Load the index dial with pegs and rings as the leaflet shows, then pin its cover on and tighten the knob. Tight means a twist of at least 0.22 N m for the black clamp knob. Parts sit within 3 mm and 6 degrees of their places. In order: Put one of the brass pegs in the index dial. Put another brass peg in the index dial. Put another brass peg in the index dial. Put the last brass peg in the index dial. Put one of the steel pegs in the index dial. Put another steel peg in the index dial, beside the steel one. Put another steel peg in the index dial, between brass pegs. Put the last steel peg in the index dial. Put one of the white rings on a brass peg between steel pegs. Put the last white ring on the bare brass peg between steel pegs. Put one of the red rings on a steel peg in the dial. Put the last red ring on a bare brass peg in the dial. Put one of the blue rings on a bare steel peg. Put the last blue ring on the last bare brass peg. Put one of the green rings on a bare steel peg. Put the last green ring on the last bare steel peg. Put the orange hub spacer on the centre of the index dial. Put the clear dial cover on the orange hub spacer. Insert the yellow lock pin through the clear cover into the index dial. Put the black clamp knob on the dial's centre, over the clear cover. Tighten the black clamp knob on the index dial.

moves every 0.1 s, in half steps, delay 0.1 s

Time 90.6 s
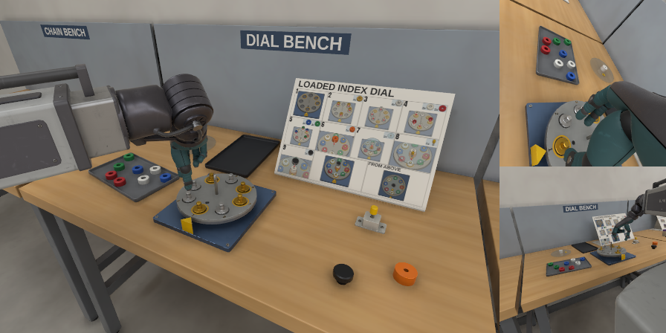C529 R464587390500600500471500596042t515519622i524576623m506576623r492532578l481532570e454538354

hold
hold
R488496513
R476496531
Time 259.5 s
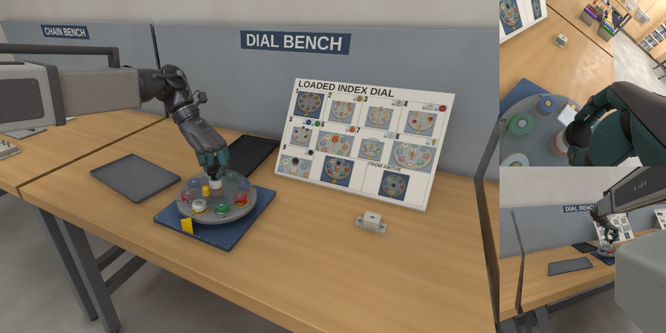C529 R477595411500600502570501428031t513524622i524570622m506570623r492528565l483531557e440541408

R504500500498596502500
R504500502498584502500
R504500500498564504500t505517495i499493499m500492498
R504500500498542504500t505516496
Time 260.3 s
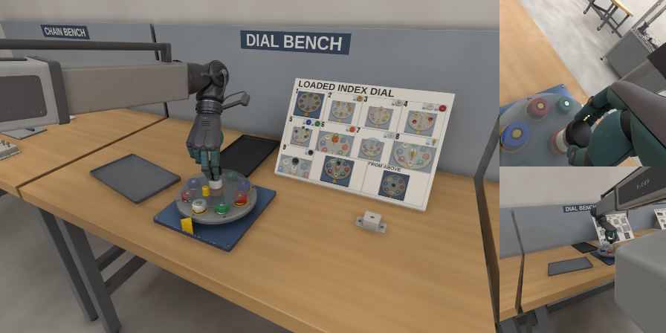C529 R477594412500600500487501401031t514524622i524570623m506570623r492529564l483531556e461542421

Rt504509498i499496499m500495499
Rt501503500i500499500m500499500r500500499
Rt500499500i500501500m500501500r501500500
Rr499500500
Ri500501500m500501500r499500500
Rt500499500i500501500m500501500
Rt501497500i500503500m500503500
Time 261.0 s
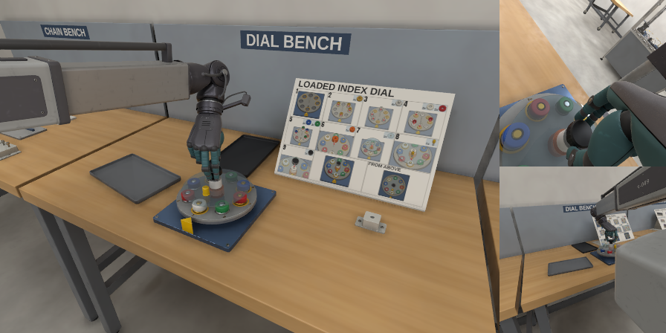C529 R477594411500600500487500401035t513522622i524572623m506572623r492529565l483531557e461542421

Rt501495500i500505500m500505500r500500503l500500502
Rt501497500i500504500l499500508
Rm500502500r499502509l500500506
R500500502500498500500t501500500l500501509
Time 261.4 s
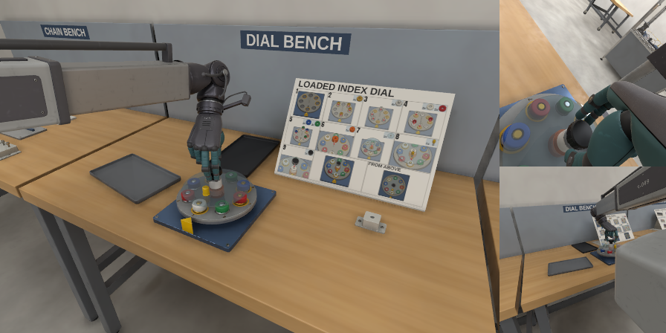C529 R478594411500600500487500401043t514518622i524576623m506577623r492529568l482530561e461542421

R500500502500484500500r499501506
R502500502500466500500r500501503l500501505
R502500502500446500500r500501503
R500500502500426500500l500501502
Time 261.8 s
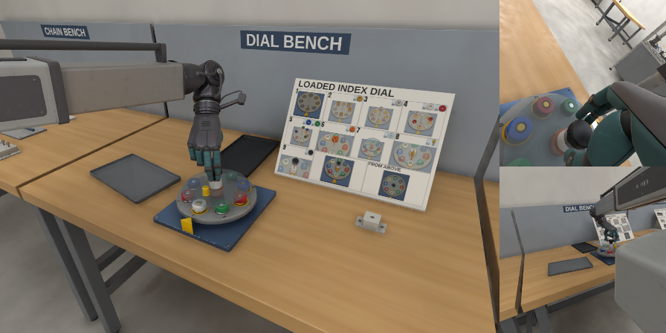C529 R478594412500600500500500400043t515518622i524577623m506577623r491531576l482531567e458541420

R500500500500410498500r500500501l500501502
R500500500500400498500l500501502
R500500500500396498500
R500500500502394498500
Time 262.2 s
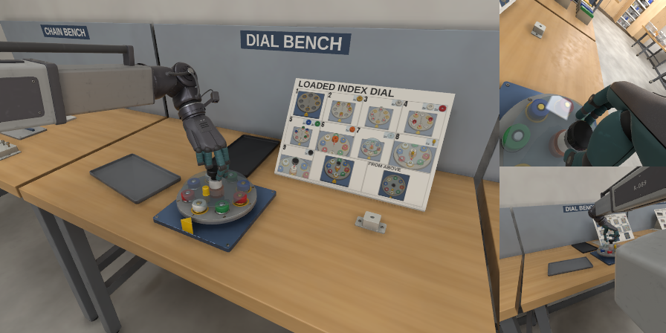C529 R478595412499600500559500420043t515518622i524577623m506577623r491532578l482532569e444541413

R498500500502394500500
R500500498502394498500
R500500500502396498500
R500498498502396498500
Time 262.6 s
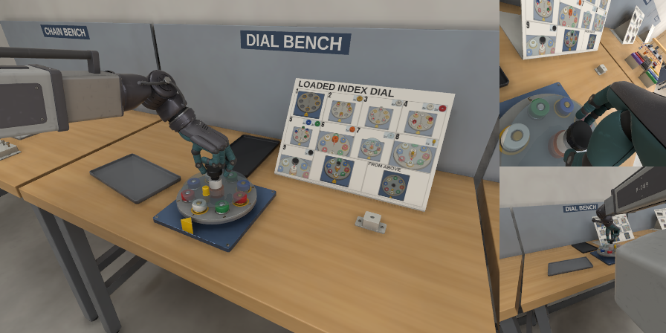C529 R478595412499600499600501496043t515518622i524577623m506577623r491531578l482532570e435541394

R502498498502400498500
R502498498504404498500
R502500498504406500500
R504500500502406500500
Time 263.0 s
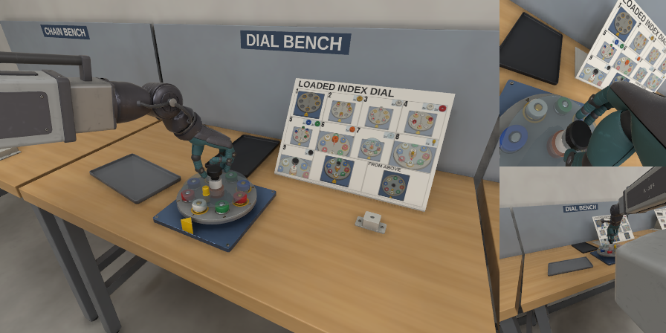C529 R477595412500600499576501565043t515518622i524577623m506577623r491531578l482532570e439540377

R504500500502402500500
R504500500502398502500
R502500502502396502500
R502500502502394502500
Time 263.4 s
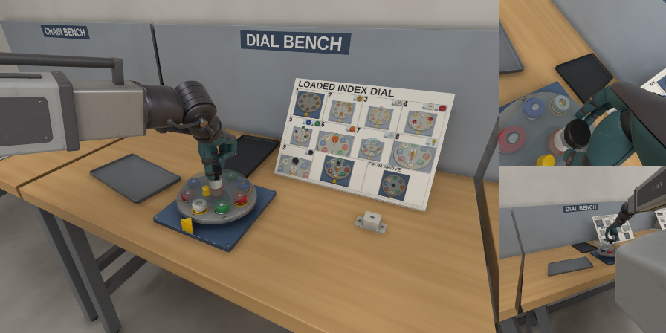C529 R477595412501600498512501599043t515518622i524577623m506577623r491531578l482532570e455540370

R502500502502394504500
R504500502502396504500
R502500502500396504500
R502500502498394502500
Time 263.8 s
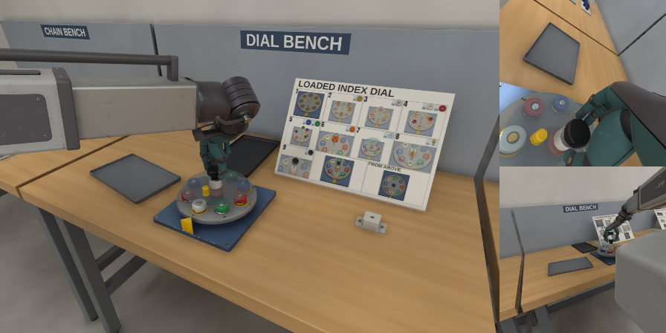C529 R478595412501600500438501578043t515518622i524577623m506577623r491531578l482532570e474541377

R502500502500402502500
R500500502500412504500
R500500500498430502500
R502500502498452502500
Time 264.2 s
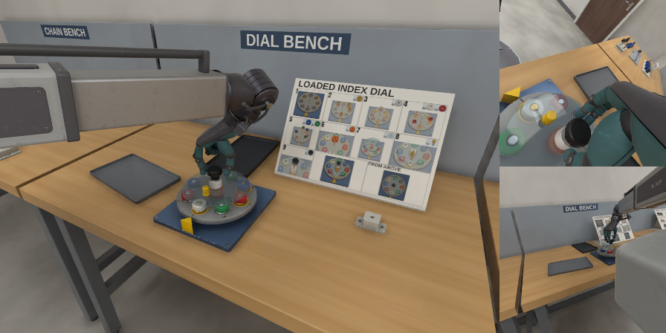C529 R478595412501600501402500520043t515518622i524577623m506577623r491531578l482532570e485542393

R502500502498472502500
hold
hold
Rt500501500i499499500m500498500
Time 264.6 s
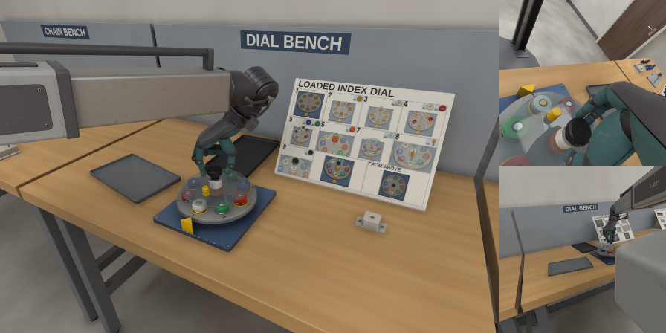C529 R478595412500600500400500503043t515518622i524577623m506577623r491531578l482532570e486542400

Rt500504500i499496500m500495500
R500500500t500508500i500492500m500492500
Rt500510500i500490500
Rt500504500i501500500m500499500
Rt501506498i499495499m500495498r500500499
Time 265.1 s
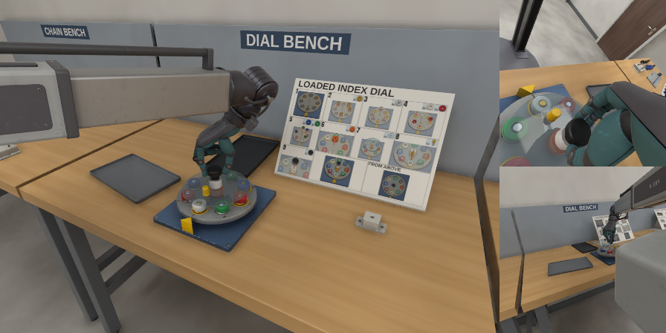C529 R477595412500600500400500503032t515524623i524572624m506571624r491531578l482532570e486542400

R502500500t502518494i498488498m500489496r500499496l501499497
Rt503528489i498482496m499483494l501499496
Rt503529488i498481496m499483494r500499496
Rt504530488i498480496m500482494r500499496l502499496
Rr500499496l501500496
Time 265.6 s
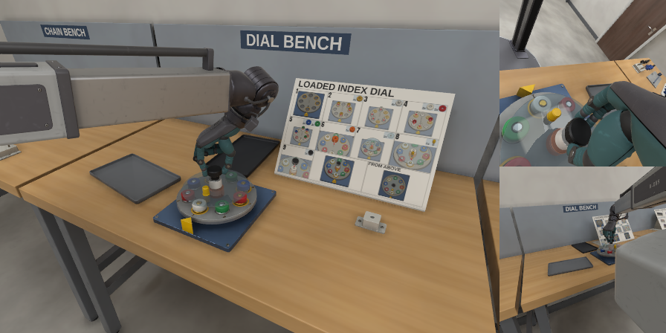C529 R478595412500600500400500503029t515526622i524571623m505570623r492531575l483531566e486542400

Rr500499496l501500496
Rt504528489i497482496m499484494r500499496l501500496
Rt503525491i497484497m499486495r500499496l501500496
R502500500500510500500t503523492i498485497m499487496r500499496
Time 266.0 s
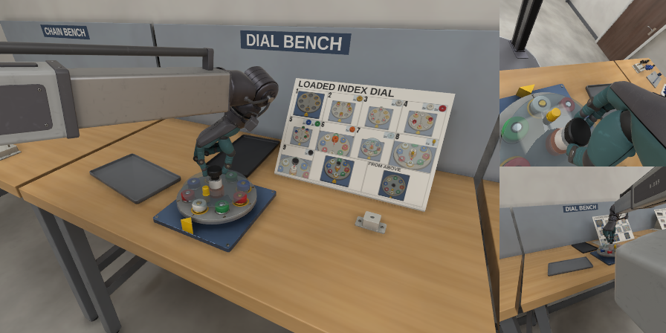C529 R477595412500600500400500503029t515526622i524571623m506570623r492529570l484531560e486542400

R502500500500526500500t503522493i498486497r500499496l500500497
R502500500500548500500t503521493m500488496r500500496
R502500500500568500500t503520493r500500496
R502500500500586500500
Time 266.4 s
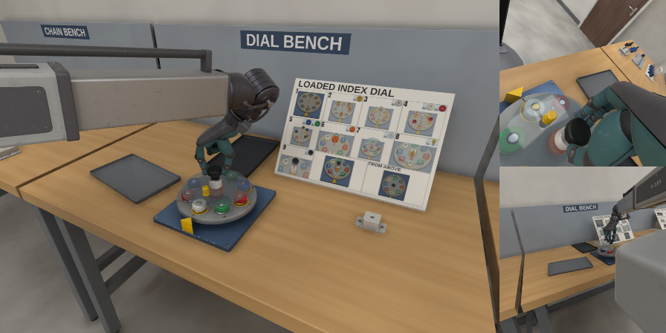C529 R477595412500600500403500522030t515525622i524571623m506569623r492528566l484531557e486542395

R502500500500598500500t503522492r500500497
R500498500500604498500t503525491i498485497m499487495
R500498500500606498500t503526490
R500498500502606500500
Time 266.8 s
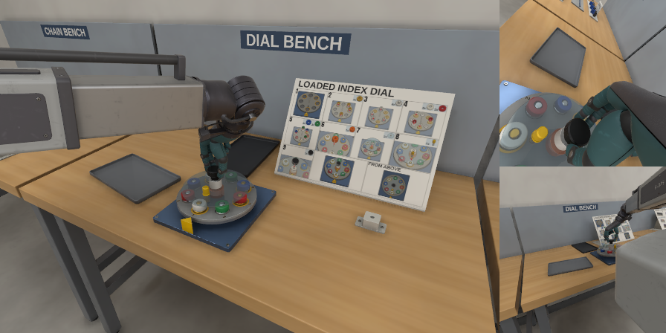C529 R478595412500600499448501585030t515525622i524570623m506569623r492528564l483531556e477541379

R500498500502606500500t503527490i498485496
R500498502500606498500
R500498502500606498500
R500498502500602498500t503529489i498484497
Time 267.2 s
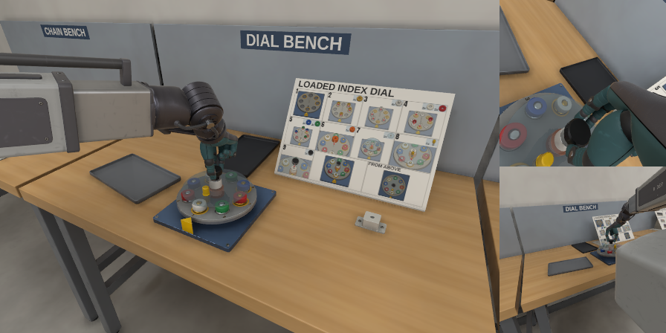C529 R478595411499600499525501597030t515524622i524570623m506568623r492528564l483531556e458541370

R500498504500598498500t504530488m500487495
R500498504500596498500
R500498504500596498500t505529489
R499498506498596498500t505527490i497486497m500488496
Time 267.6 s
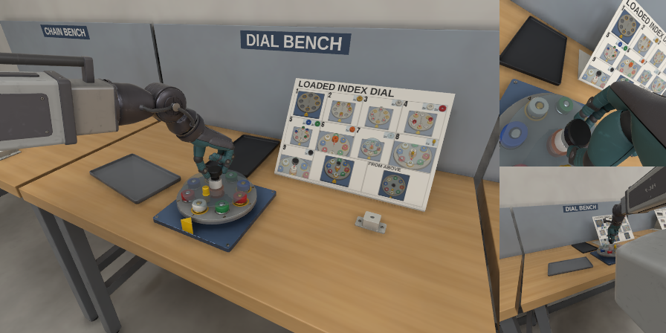C529 R477595411498600500584501555029t513524622i525569623m506568623r492528564l483531556e441540375

R501500506498600498500t506526491i497487497m500489496
R501500506498600498500t507524491i498488497
R501498506498594500500t507524492i498489497m499490496
R503498506498582500500
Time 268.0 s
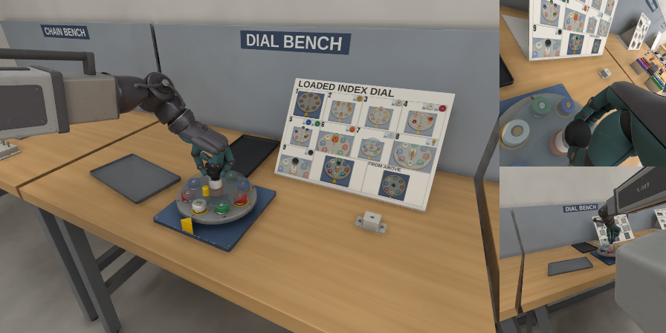C529 R477595411499600501600501493030t512524622i524569623m506569623r492528564l483531556e434541390

R503498504496568500500t508526491i498488497m500489496
R503498504498558500500t509529489i498486497m500488496
R503498504498556500500t510530488i498485497m500486495
R503498504498556500500
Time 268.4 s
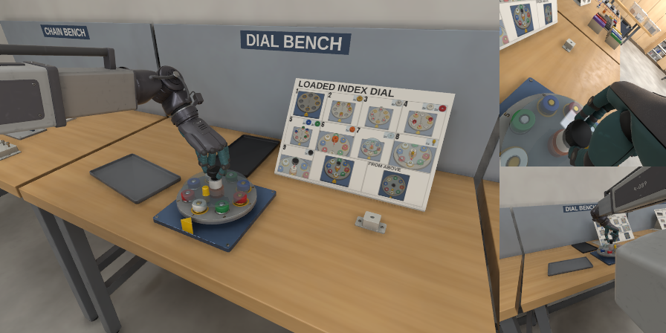C529 R477595411500600501583500444030t511524622i524569623m506569623r492528564l483531556e437541404

R503498504498556502500t511529489
R504500502500556502500
R504500502500558500500t511527490i498486497m500486495
R504498502498558500500
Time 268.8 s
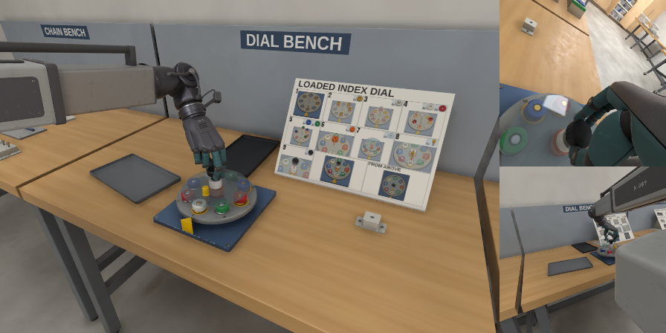C529 R477595411500600501549501413030t511525622i524569623m506570623r492528564l483531556e444541413

R504500502498558502500t513526491i498487497m499487495
R504500502500558502500t515525491
R502498502500558502500i497488497
R502498502500550502500t517524491
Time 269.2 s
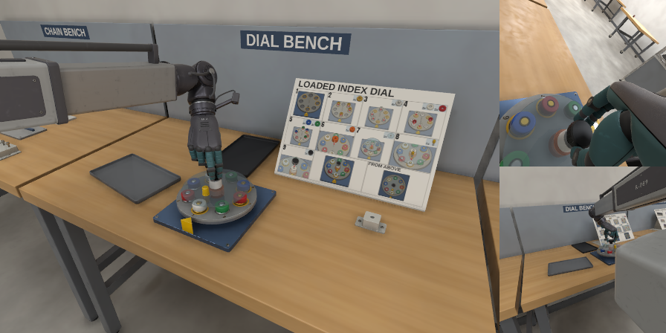C529 R478595412501600500514500401029t509525621i525568623m506571623r492528564l483531556e454542419

R502498502500528502500t517525491m499485495
R500498502t518526490i497488497m499484495
hold
hold
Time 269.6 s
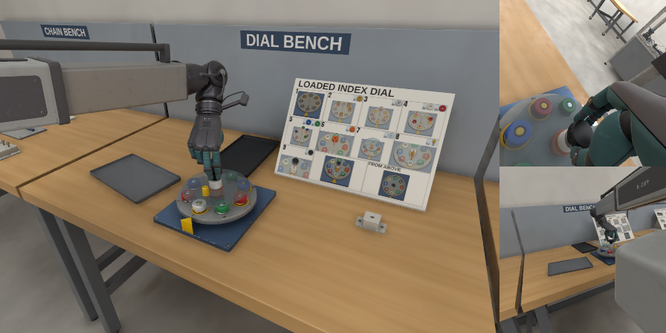C529 R478595412500600500493500400029t509525621i524568623m506571623r492528564l483531556e460542421

Rt511517495i498492498m499490497r500500499
Rt502503500i500499500m500498500r500500499
Rt500499500i500501500m500501500r499500500l500500499
Rr499500500l500500499
Rt501499500i499501500m500500499r500500499l500500501
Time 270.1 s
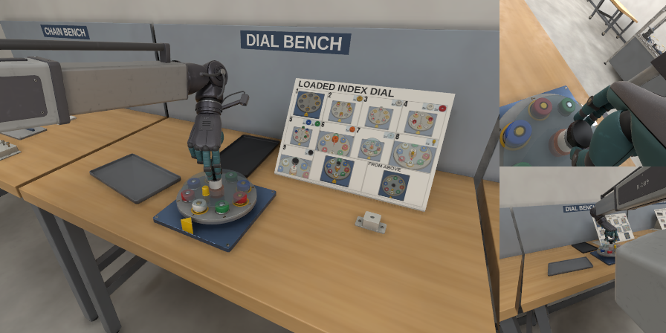C529 R478595412500600500492500400032t509524622i525570623m506573624r492528564l483531556e460542421

Rm500501500r501500500l500500501
Rt500496500i500503500m500504500
Rt503493500i499507500m500506499r500501505l500500506
Rt504495500i499508500m500504499r499501506l500499507
Rt504497500i499504500m500500499l500500506
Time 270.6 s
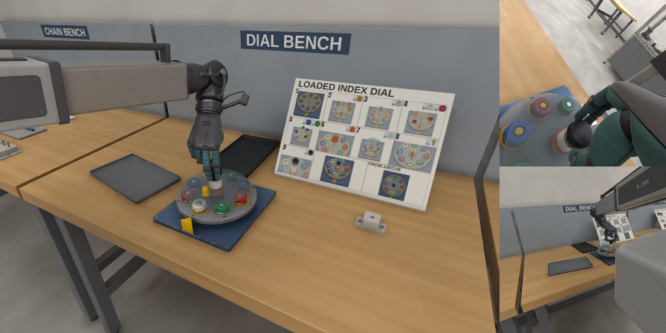C529 R478594412500600500492500400040t510520622i525574623m507577624r493528566l483531557e460542421

R500496500500498500500t503500500i499500500r499502507l499501509
R500486500500490500500i500498500r500502506
R502476500500480500500r500502504
R502466500500470500500r500501503
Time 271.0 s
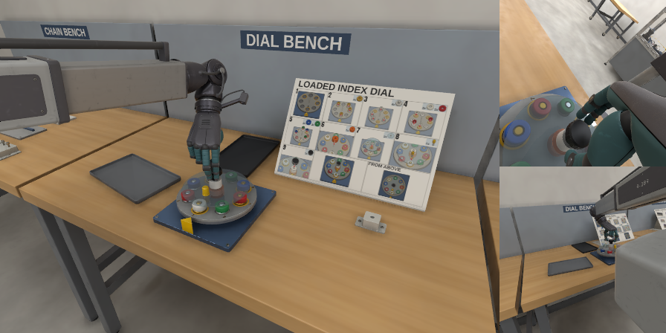C529 R477593412500600500495500400045t514518622i523578623m506578623r491531575l482531567e459540421

R500460500500466500500t501496500i500504500m500503500l500501502
R498458500500466500500t501493500i500507500m500507500
R498458496500466500500t500493500i500507500m500507500
R497458492500466498500
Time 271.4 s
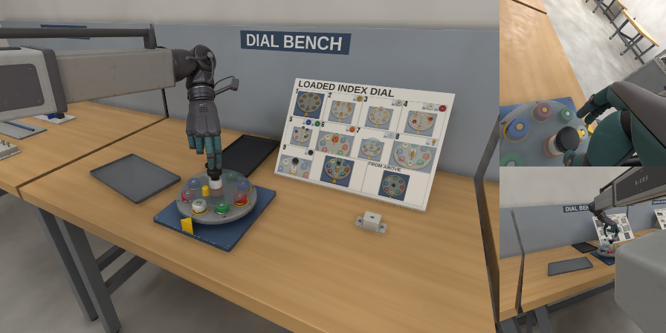C529 R477585412500600500519500402051t515515622i524581623m507580623r492532578l481532570e453533419

R493458489500466498500i500502500
R490460485500466500500
R488458478500466500500
R487460474500466500500
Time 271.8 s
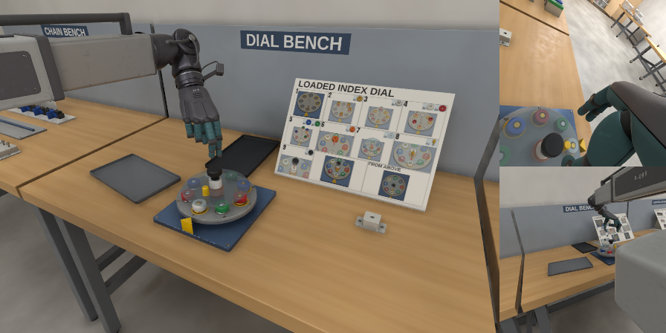C529 R476576409500600500543500410059t515511622i524585623m507585623r492532578l481532570e445525413

R487464476500470500500
R488472480500478500500
R493484487500486500500
R499494494
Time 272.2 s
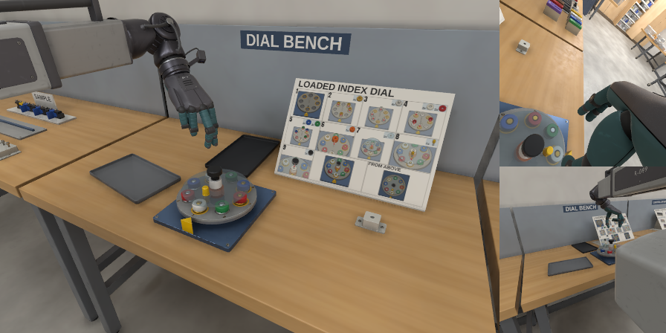C529 R473568404499600500562501422059t515511622i524585623m507585623r492532578l481532570e438519404

hold
hold
hold
hold
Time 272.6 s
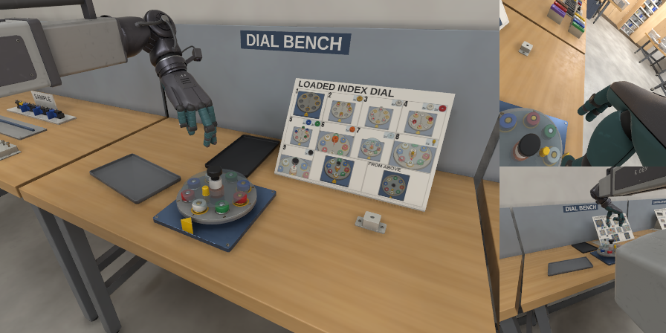C529 R472567403500600500564501423059t515511622i524585623m507585623r492532578l481532570e437518402

hold
hold
hold
hold
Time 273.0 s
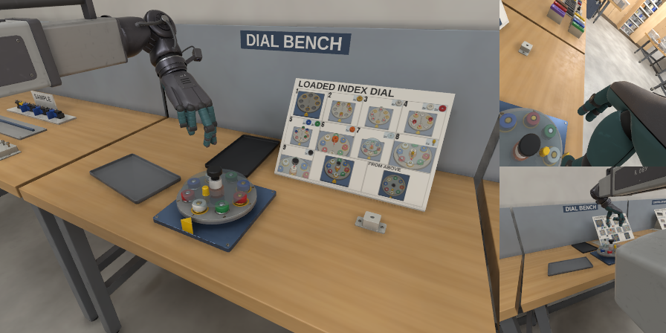C529 R472567403500600500564501423059t515511622i524585623m507585623r492532578l481532570e437518402

hold
hold
hold
hold
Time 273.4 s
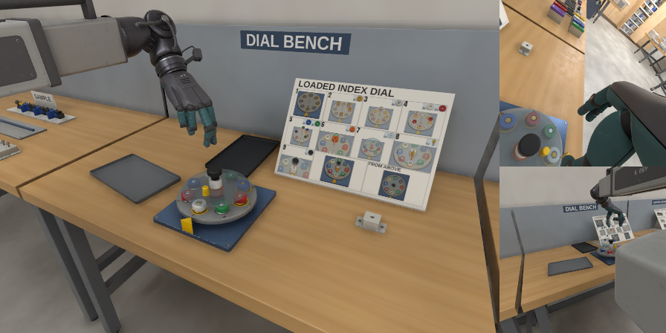C529 R472567403500600500564501423059t515511622i524585623m507585623r492532578l481532570e437518402

done
